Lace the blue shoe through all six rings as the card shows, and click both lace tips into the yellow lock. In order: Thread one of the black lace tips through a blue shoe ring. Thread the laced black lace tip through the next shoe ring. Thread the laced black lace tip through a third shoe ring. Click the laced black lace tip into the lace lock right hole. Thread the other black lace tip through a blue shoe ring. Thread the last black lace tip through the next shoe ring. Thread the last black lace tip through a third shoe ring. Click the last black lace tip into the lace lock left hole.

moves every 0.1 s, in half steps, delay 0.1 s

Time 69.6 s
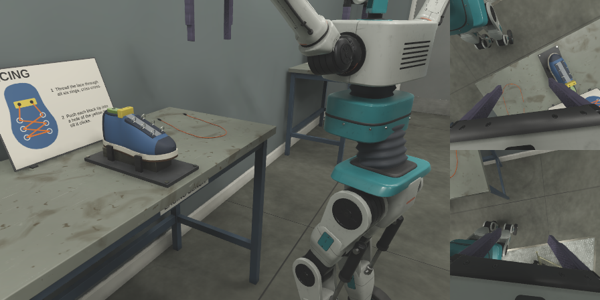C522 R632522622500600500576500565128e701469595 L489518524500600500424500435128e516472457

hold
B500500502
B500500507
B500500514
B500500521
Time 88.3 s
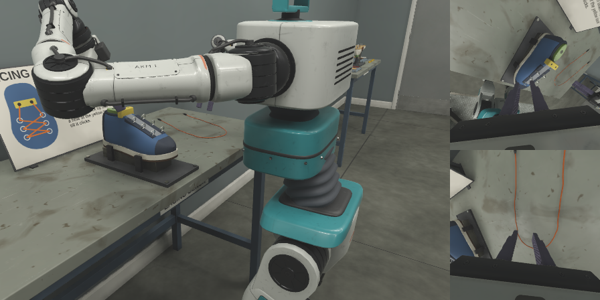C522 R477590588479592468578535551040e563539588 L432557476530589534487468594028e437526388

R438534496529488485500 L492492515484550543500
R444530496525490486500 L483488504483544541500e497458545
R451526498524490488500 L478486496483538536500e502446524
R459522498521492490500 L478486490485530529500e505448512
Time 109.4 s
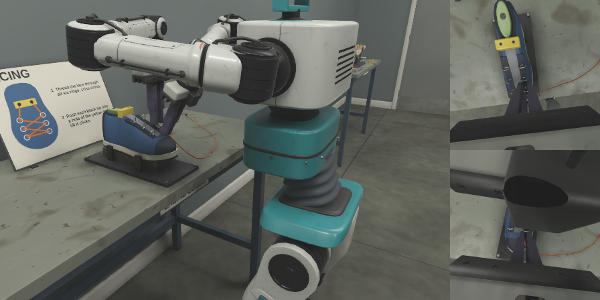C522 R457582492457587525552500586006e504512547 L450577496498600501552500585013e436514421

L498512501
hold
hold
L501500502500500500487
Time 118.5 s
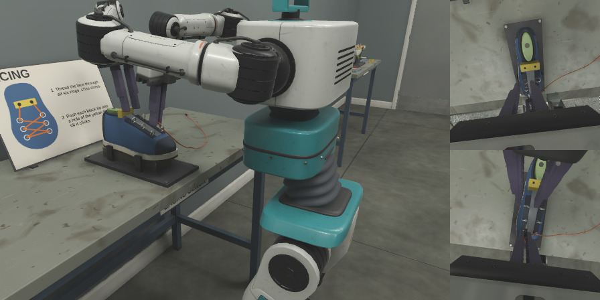C522 R451573484486599509552500585006e502509541 L432566495517598490552500585028e438512429

R492508499 L497502497
R487506506497502497500 L499500498
R490504506
R495502504500500500500
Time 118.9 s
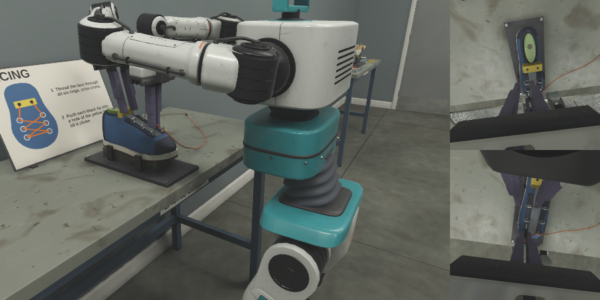C522 R450575484495600503552500585006e501512540 L431567494519597489552500585028e439513430

hold
hold
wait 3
R497502503
R491506505499500498500
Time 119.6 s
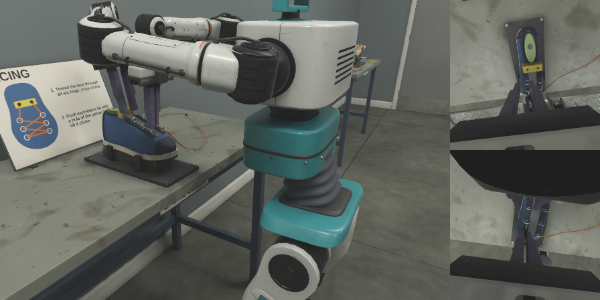C522 R449575484495600503552500585006e501512540 L431567494519598489552500585028e438513430

R488506508
R488504508
R490504506503500503500 Le502490496
R491504505507500508500 L503498500501500504500
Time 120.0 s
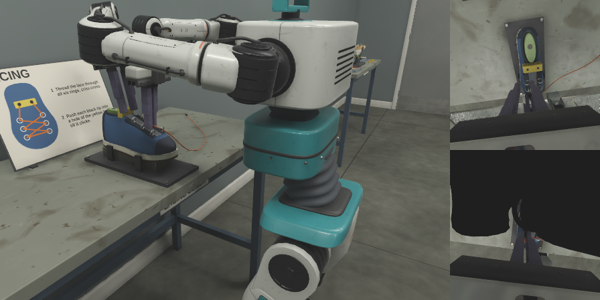C522 R447576486496600502552500585006e501513540 L431567494519598489552500585028e438513430

R493504504512500516500 L506498498504500507500
R497506503514500525500 L510500496506500510485
R498506501516500528500 L512502495509500513500
R498504501518500527500 L515508495510500518500
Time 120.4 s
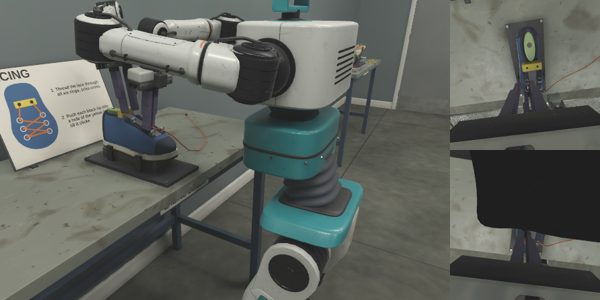C522 R446577486484598509552500585006e501512541 L432567493514599491552500585028e438511427

R496504501517500525500 L518514493513500521500
R494504502517500525500 L518520493514500519500
R494502505518500527500 L515524495512500516500
R495502504517500525500 L513524497508500512500
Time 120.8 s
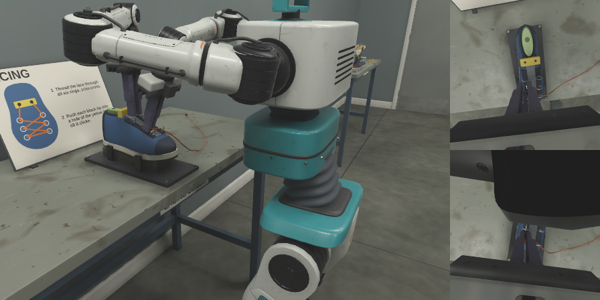C522 R445578487465591522552500585006e502508540 L436569492499600500552500585013e436511417

R497502503509500516500 L509522498505500506500
L502522499
L498518501
R500500500 L498512501
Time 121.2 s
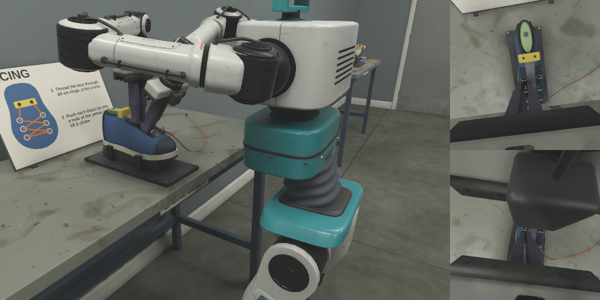C522 R444579487453584528552501585006e501506538 L437574492493600505552500586013e435514414

hold
hold
L500500500500500500487
hold
hold
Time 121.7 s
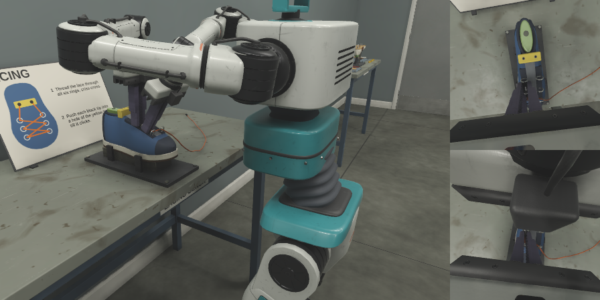C522 R444579487454584528552500585006e501506538 L437576492493600504552500585013e435514414

hold
hold
hold
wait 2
R500500500500500500510
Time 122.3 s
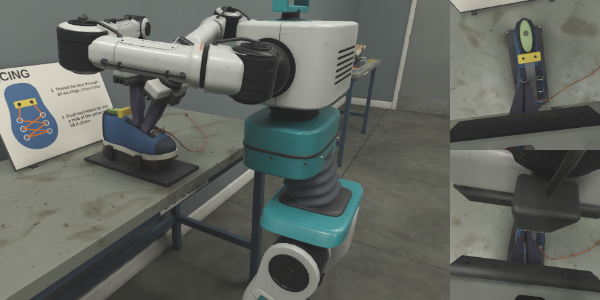C522 R444579487453584528552500586006e501506538 L437576492493600504552500585002e435514414

R500500500500500500506
hold
hold
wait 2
R506490498501500502500 L500500500501500504500
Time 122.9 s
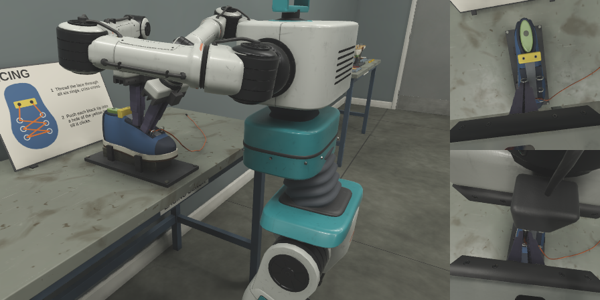C522 R444579487454584528552500585012e501506538 L437576492493600504552500585002e435514414

R513474491504500505500 L500500500506500510500
R518472487506500510500 L500498500510500518500
R518482487510500515500 L500494500515500524500
R518494490512500516508 L498494501518500527500
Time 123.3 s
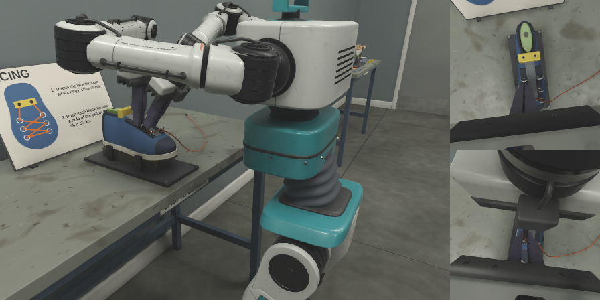C522 R447574486449580531552500585012e502504536 L437576492483598510552500585002e435514412

R516496491510500518500 L499494498518500530500
R515496493509500516500 L500494500518500530500
R512496492509500513500 L500492500516500528500e501492486
R508498493508500509500 L498492501514500522500e501490489
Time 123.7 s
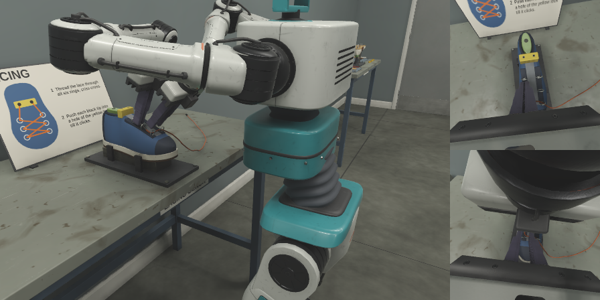C522 R450573484439571536552501586020e501501531 L437574492463590523552500585002e435513407

L495490504509500513500
L494490505504500507500
L490486506501500504500
L488484508503500503500
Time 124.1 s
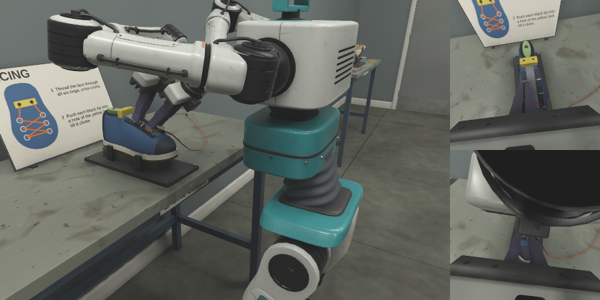C522 R451573483437568538552500586020e500501528 L436572493454584528552500585002e436512406

L488482508503500503500
L485478507504500505500
L482472510502500506500
R500500503 L479466513502500506500
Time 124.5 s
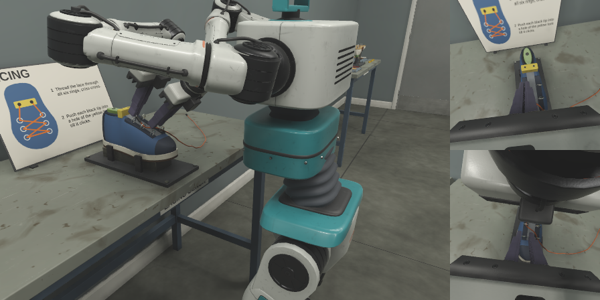C522 R451573483437568538552500586020e500501528 L433567494452582530552500585002e436510405

R498498504 L481462514504500505500
R494494505 L484468512
R492492507499500498500 L490480506501500502500
R491492508 L495490504
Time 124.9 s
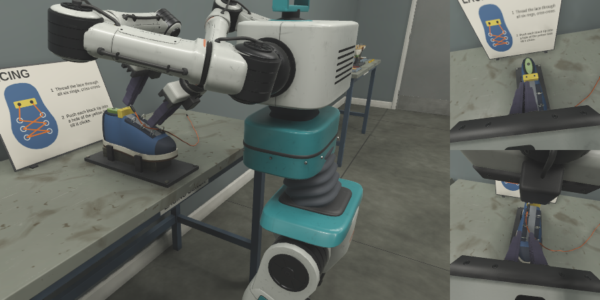C522 R450572484437568538552500586020e500501529 L429560497450581531552500585002e436508406

R491492508 L500498503497500497500
R491490511499500498500 L503502503494500490500
R485486516 L505504503491500484500
R479480521497500497500 L508506503486500478500
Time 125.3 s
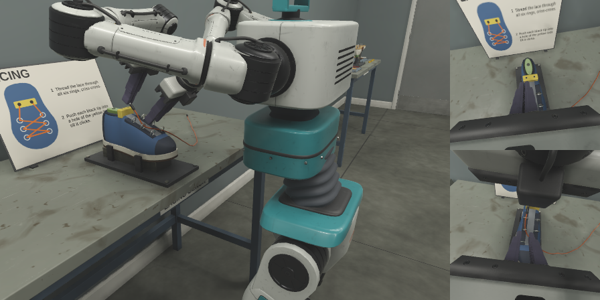C522 R448570486438569537552500586020e501500531 L429560497454584528552500585002e436507407

R476476524498500494500 L508508503483500475500
R474476525 L510508505483500475500
R477478522497500497500 L510506505486500475500
R483484517 L507504502489500481500
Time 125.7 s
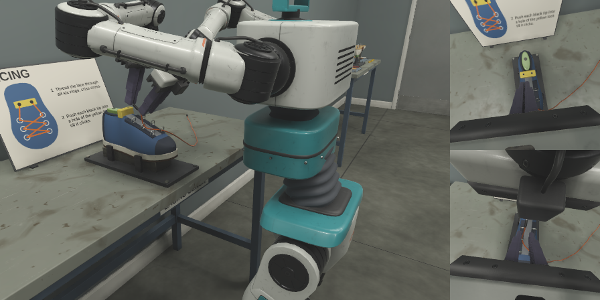C522 R443565491440572536552500585020e503498536 L431561498470594518552500585002e437507412

R488490510499500498500 L504502502492500488500
R494494505 L501502502495500494500
hold
hold
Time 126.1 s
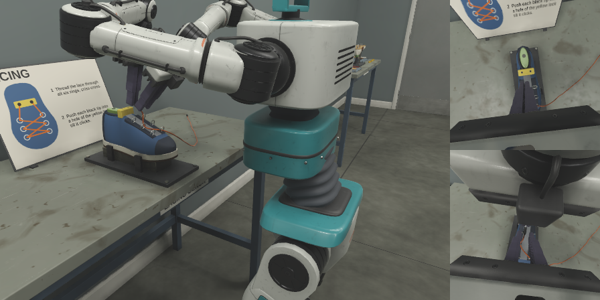C522 R440563493441573535552500585020e505497538 L432562499479597513552500585002e437507416

R500500500
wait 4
R494506502500500500493
R491512505
R490514506
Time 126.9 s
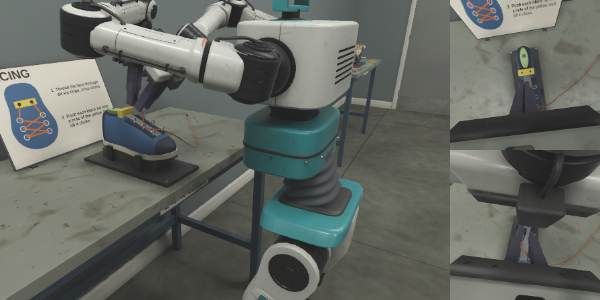C522 R440564494441573536552500585020e505497539 L432562499478597513552500585002e437507416

R488514505
hold
R498502501
hold
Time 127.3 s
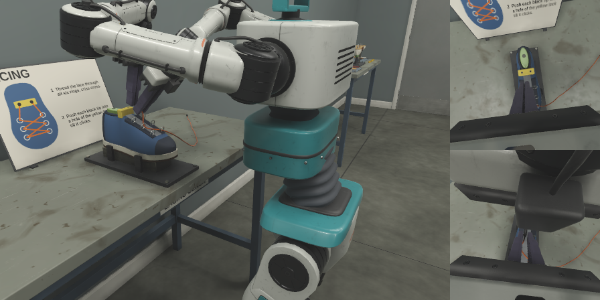C522 R438566494441573536552500585013e504499539 L432562499478597513552500585002e437507416

R500500500500500500487
hold
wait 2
L500500500500500500510
L500500500500500500508
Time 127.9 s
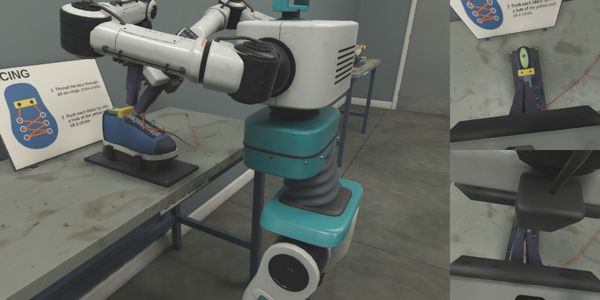C522 R438566494441573536552500585006e504499539 L432562499478597513552500585002e437507416

hold
hold
L497496503500500500516
L492488507
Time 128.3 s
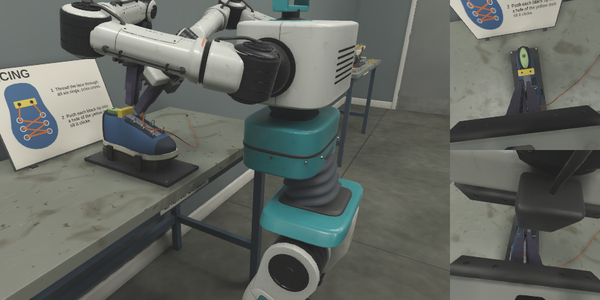C522 R438566494441573536552500585006e504499539 L432562499478597513552500585010e437507416

R504500502496500495500 L489486509499500496500
R510504502491500487500 L491492511494500490500
R515506503486500478500 L494500511490500485500
R518508503484500472500 L496504514489500481500
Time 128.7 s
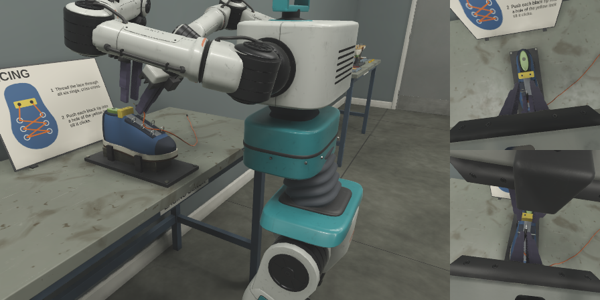C522 R439567495446578532552500585006e505499540 L430560501483598510552500585028e437507419

R520508501482500470500 L498506513487500479500
R521508500479500470500 L498508513487500479500
R523510502479500470500 L498510513487500479500
R523508502482500470500 L499508514487500479500
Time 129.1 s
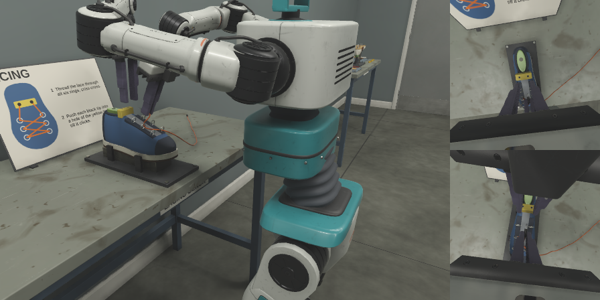C522 R444568495465592520552501585006e506502545 L429561503500600501552500585028e439508429

R523508502482500470500 L499508514487500482500
R521508503482500470500 L498508513487500482500
R517508504485500473500 L496506511488500484500
R510510505489500481500 L498504510492500488500
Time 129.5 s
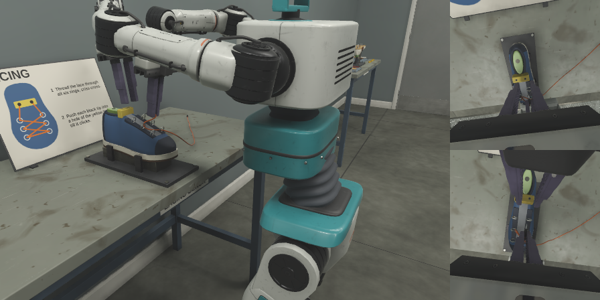C522 R448570496487599507552501585006e506506548 L429563506515598491552500585028e443510441

R500510506492500488500 L498502504498500494500
R492506509496500493500 L500502500499500498500
R490504506 L500500500
hold
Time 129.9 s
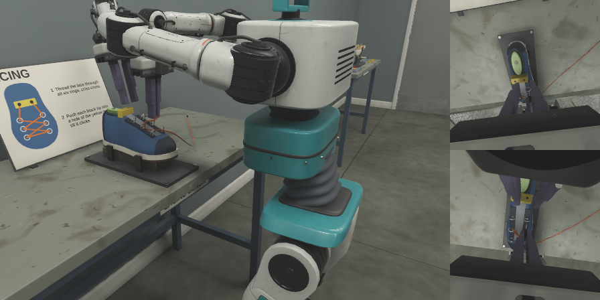C522 R448572497496600502552500585006e505509548 L428564507520597488552500585028e447511448

hold
hold
hold
hold
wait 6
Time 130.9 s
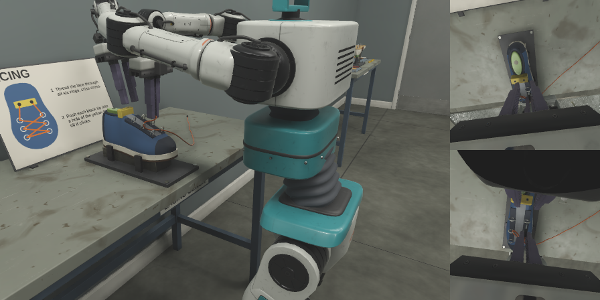C522 R447572497495600503552500585006e505510547 L428563507519597488552500585028e447511448

R495504504
R490506506
R488506508
R488504508
R490504506503500503500 L502500499501500502500
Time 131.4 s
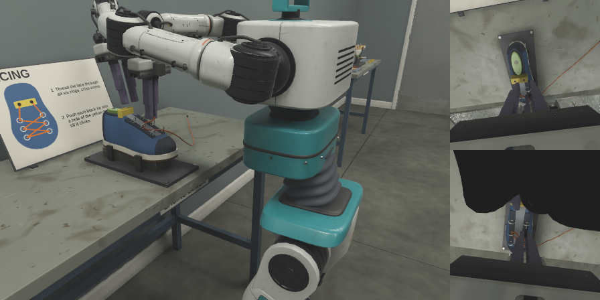C522 R445573498495600503552500585006e504510547 L428563507519597488552500585028e447511448

R491504505505500506500 L502500499503500503500
R493504504510500515500 L504498499504500507500
R496506501514500525500 L509498498506500510485e483488465
R498506501516500528500 L513502494509500513500
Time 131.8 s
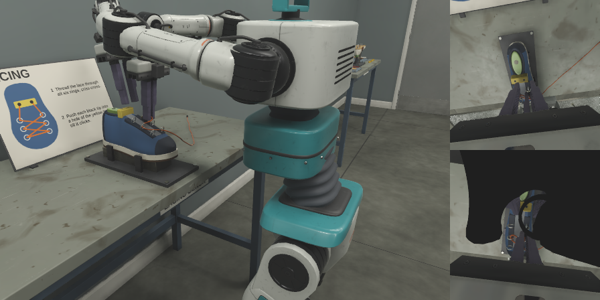C522 R443574499490599507552500585006e505510547 L429563507516598490552500585028e445511445

R498504501518500527500 L518508493512500516500
R496504501518500527500 L519516494513500518500
R494504502517500525500 L516520494511500519500
R494504505515500527500 L516524494512500516500
